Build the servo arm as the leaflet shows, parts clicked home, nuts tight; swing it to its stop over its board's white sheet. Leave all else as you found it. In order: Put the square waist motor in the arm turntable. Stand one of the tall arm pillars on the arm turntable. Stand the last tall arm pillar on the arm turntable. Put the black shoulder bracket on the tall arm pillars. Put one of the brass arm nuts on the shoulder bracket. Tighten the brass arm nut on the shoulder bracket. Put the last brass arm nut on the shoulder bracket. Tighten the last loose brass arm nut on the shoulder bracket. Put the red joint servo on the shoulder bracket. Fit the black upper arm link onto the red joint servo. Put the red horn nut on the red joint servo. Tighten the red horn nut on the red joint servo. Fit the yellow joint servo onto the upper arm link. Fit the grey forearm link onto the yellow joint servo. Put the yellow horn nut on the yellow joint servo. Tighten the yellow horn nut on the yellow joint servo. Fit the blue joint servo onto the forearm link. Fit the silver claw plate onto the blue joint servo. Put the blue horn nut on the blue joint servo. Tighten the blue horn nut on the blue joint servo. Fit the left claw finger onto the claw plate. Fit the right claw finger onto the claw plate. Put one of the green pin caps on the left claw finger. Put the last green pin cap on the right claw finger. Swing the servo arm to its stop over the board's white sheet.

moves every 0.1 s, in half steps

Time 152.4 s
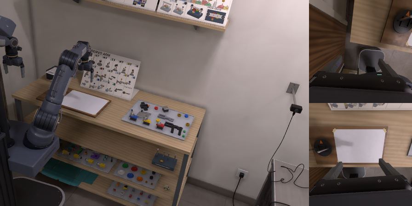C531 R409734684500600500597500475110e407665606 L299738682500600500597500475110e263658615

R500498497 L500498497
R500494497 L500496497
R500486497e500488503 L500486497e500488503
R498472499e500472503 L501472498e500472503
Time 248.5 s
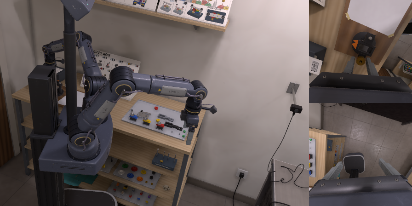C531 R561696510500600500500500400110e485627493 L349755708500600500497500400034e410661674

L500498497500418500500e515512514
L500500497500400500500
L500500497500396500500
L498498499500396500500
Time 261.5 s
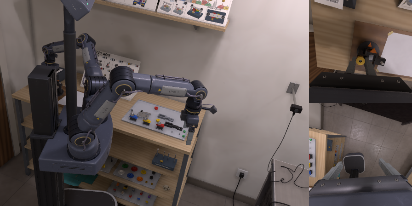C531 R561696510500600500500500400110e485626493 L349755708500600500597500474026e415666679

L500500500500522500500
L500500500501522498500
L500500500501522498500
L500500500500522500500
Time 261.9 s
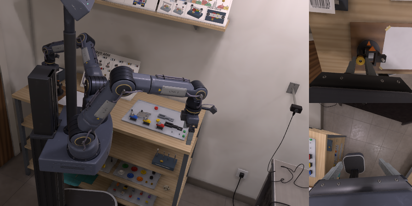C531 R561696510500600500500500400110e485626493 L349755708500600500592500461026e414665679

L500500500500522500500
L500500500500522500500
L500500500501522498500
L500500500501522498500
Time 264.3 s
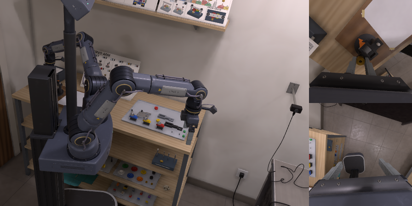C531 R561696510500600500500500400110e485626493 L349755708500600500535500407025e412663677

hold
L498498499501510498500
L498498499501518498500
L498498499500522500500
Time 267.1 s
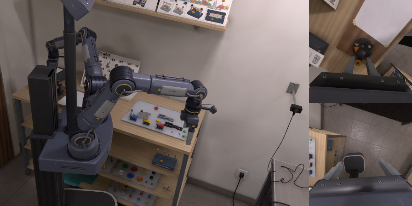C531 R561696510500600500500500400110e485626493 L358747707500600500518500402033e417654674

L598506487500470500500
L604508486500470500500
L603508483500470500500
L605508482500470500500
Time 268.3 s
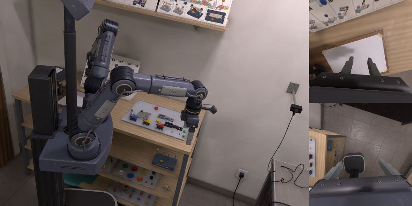C531 R561696510500600500500500400110e485626493 L426754696499600500577501437042e452633659

L604508479498470499500
L601508479501468498500
L600508478501468498500
L602508475498468499500
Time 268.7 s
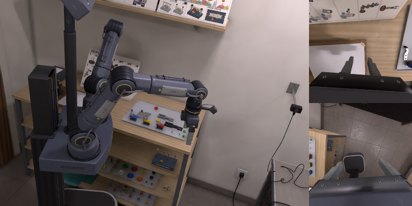C531 R561696510500600500500500400110e485626493 L449756692500600500590501456042e460630654

L604510476498470499500
L604510476500470500500
L602508475500468500500
L599508475501468498500
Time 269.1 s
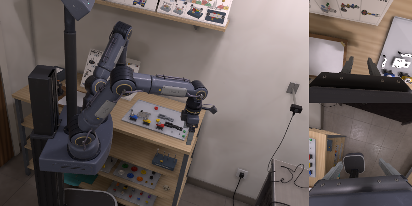C531 R561696510500600500500500400110e485626493 L472758687499600500598501478042e471631649

L599510475501470498500
L601508474500470500500e571518466
L601508474498468499500e573520460
L602508472500468497500
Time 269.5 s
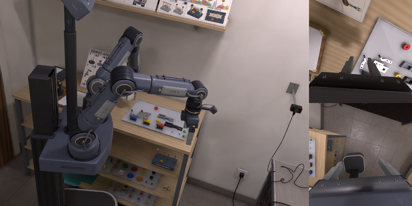C531 R561696510500600500500500400110e485626493 L494761681499600500600501502042e486634642

L600508471501470498500
L599508473501470498500
L599510473501470498500
L600510471500470500500
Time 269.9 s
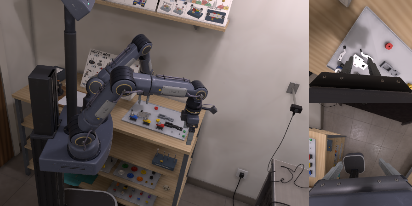C531 R561696510500600500500500400110e485626492 L516763675499600500597501524042e499640631

L599508470498470499500
L602508469500468497500
L599508470501468498500
L597508469500470500500
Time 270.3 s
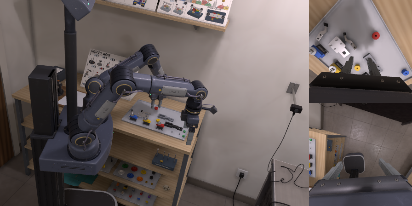C531 R561696510500600500500500400110e485626492 L538765668499600500588501547042e510649621

L600510468498470499500
L599510470501470498500
L597508469501470498500e537560465
L600508465498470499500e535566471
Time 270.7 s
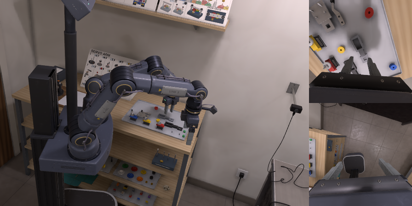C531 R561696510500600500500500400110e485626492 L561767661499600500575501566042e519661613

L598508467498468499500
L597510469501468498500
L598510467501470498500
L593508468501472498500
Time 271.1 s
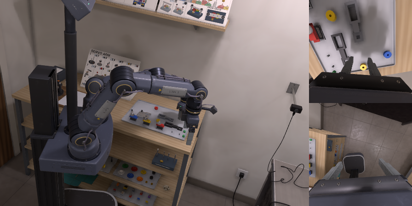C531 R561696510500600500500500400110e485626492 L582770654499600500559501581042e525676611

L575514474501476498500
L553522480500482497500
L527522491500490497500
L507514498
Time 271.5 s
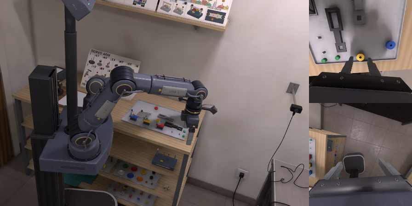C531 R561696510500600500500500400110e485626492 L592774650499600500549500587042e527689614

L498506499
hold
hold
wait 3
L496496502
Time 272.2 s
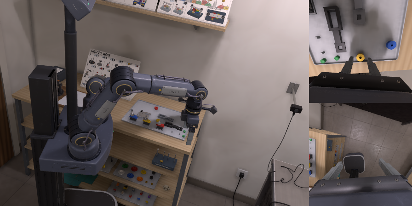C531 R561696510500600500500500400110e485626492 L592775650500600500549500587042e527690614

hold
hold
hold
L497514498
L497528498
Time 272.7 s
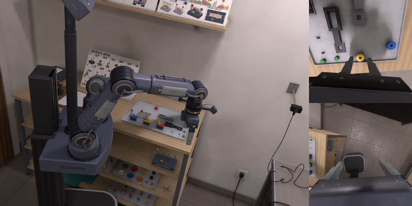C531 R561696510500600500500500400110e485626492 L592775650500600500549500587042e527690614

L496526499
L497514500
hold
L498500499
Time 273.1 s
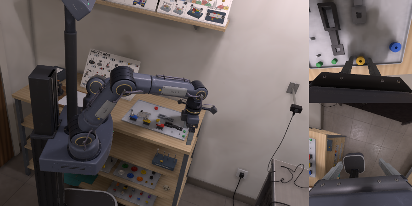C531 R561696510500600500500500400110e485626492 L592780650500600500549500587042e527693615

L498498499500500500472
hold
hold
hold
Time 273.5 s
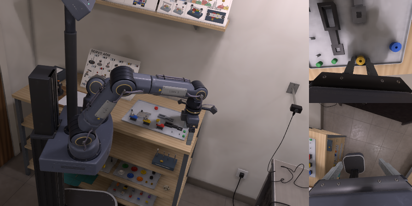C531 R561696510500600500500500400110e485626492 L592780650500600500549500587025e527693615

hold
hold
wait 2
L496484499
L494468501
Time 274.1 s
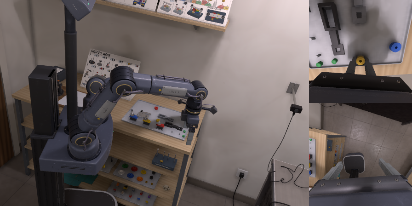C531 R561696510500600500500500400110e485626492 L592779650500600500549500587024e527692615

L485458503500496500500
L466458512500490500500
L439468521500482500500e492442474
L413480529500474500500e489440471
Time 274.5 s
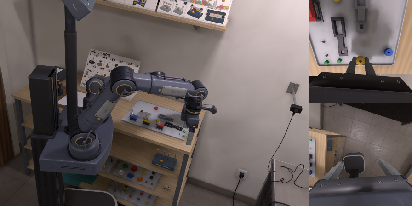C531 R561696510500600500500500400110e485626492 L585771653500600500542500591024e526681611

L401486530500470500500
L394486533499468502500
L393486534500466503500
L393486534500466503500
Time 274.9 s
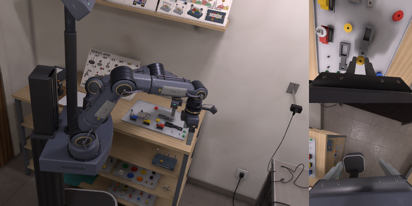C531 R561696510500600500500500400110e485626492 L566769659500600499523500597024e522667608

L396486531500468500500
L396486531500468500500
L396486531500468500500e483468512
L396488531500468503500
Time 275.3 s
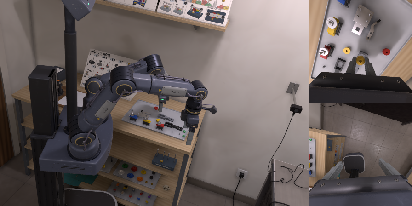C531 R561696510500600500500500400110e485626492 L543766666501600499498501600024e517658611

L394488530500468503500
L395486528500470500500
L393486529500468500500
L391486527500468500500
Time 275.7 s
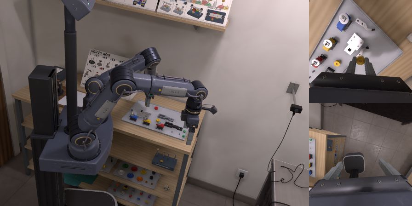C531 R561696510500600500500500400110e485626492 L518763674500600500471500596024e512651617

L392486526500466500500
L395486525500468500500e479486537
L392486526499468502500e480490540
L395488525500468503500
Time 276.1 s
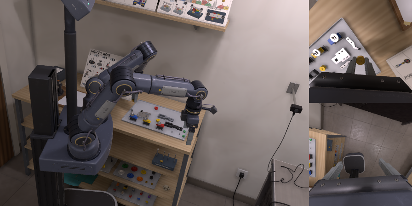C531 R561696510500600500500500400110e485626492 L495761680501600499449501586024e506646626

L392486526502468501500
L392486523500468500500
L390486522500468500500
L394488520500468500500
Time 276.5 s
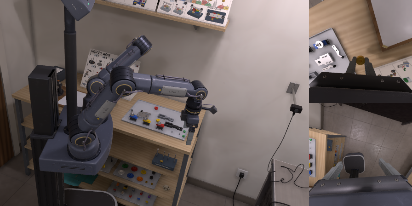C531 R561696510500600500500500400110e485626492 L472758685500600500430501571024e499643638

L393486521500466500500
L394486520499468502500e470510555
L393486519500470503500e470514555
L393488519502468501500e462514556
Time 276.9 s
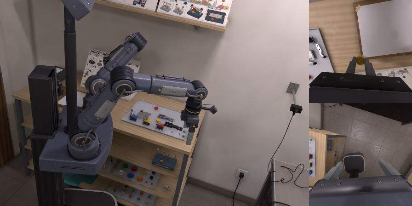C531 R561696510500600500500500400110e485626492 L449755690500600499414500552024e491645651

L390488519500468500500e454516560
L394486517500468500500e453520558
L392486516500468500500e452524556
L391486515502468501500e449530557
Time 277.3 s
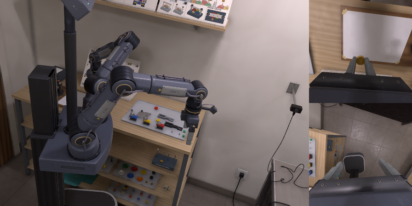C531 R561696510500600500500500400110e485626492 L425753694501600499404501529024e481649664

L393486514502468501500
L393486514500468500500
L389488513500468500500
L389488513500468500500
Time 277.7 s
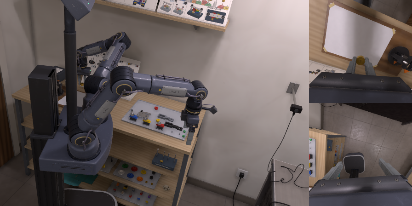C531 R561696510500600500500500400110e485626493 L402750698501600499400501505024e467656676

L393486511502468501500
L391486510502468501500
L393486509502470501500e423544532
L393488509500470500500
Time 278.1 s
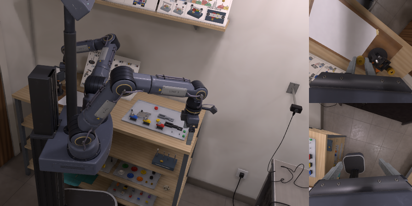C531 R561696510500600500500500400110e485626493 L378748701500600500402500481024e450665684

L416500508500476500500
L442512503502482501500
L470514500502490501500
L488512499
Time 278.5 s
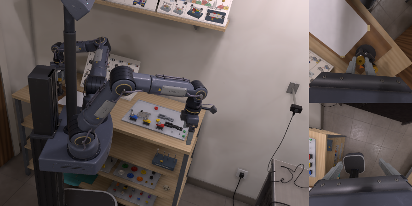C531 R561696510500600500500500400110e485626493 L365749702500600500405500467024e439671687

L498506499
hold
hold
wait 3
L501500496
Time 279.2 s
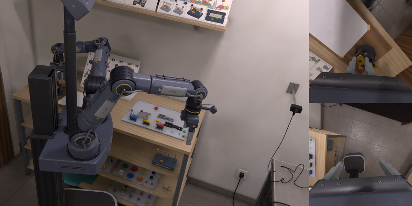C531 R561696510500600500500500400110e485626493 L365750702500600500406500467024e439672687

hold
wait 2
L498500499
L498504499
L500506497
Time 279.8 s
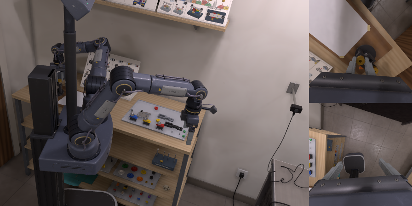C531 R561696510500600500500500400110e485626493 L365751702500600500406500467024e439672687

L500506497
L498506499
L498506499
L500504497
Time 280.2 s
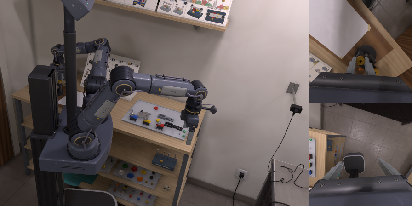C531 R561696510500600500500500400110e485626493 L365753702500600500406500467024e438673687

L500504497
L498504499
L500504497
L500502497
hold
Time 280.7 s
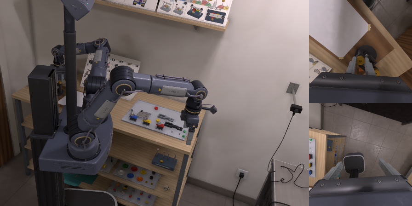C531 R561696510500600500500500400110e485626493 L365754702500600500406500467024e438673687

hold
L500500497500546500500
L500500497500592500500e495488496
L500500497500610500500
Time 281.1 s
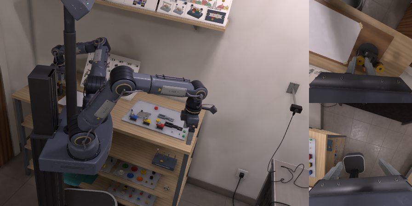C531 R561696510500600500500500400110e485626493 L365754702500600500401500510024e438672687

L500500497500610500500
L500500497500612500500
L498500496500612500500e490484493
L497500498500612500500
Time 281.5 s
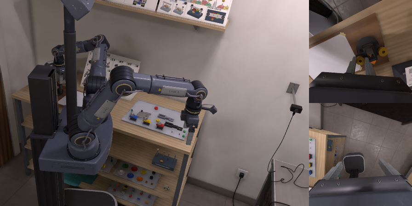C531 R561696510500600500500500400110e485626493 L365754702500600500441500581024e436667685

L497500498500610500500
L497500498500610500500
L497500498500612500500e489484491
L498500499500610500500
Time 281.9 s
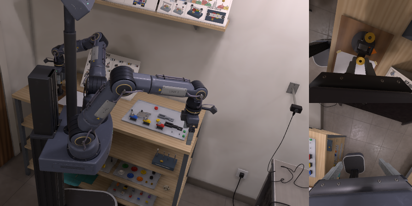C531 R561696510500600500500500400110e485626493 L365754702500600500520500598024e434663683

L498500499500610500500
L498500499500612500500
L497500500500612500500
L497500500500612500500
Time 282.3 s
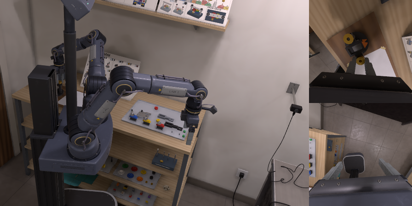C531 R561696510500600500500500400110e485626493 L365754702500600500586500552024e431659680

L497500500500612500500e489486489
L497500500500610500500
L497500500500612500500
L499500502500610500500
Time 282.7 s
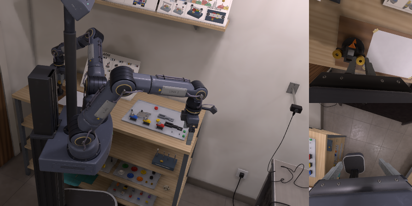C531 R561696510500600500500500400110e485626493 L365754702500600500596500471024e427655677

L500500500500612500500
L500500500500612500500
L500500500500610500500
L500500500500610500500e487490490
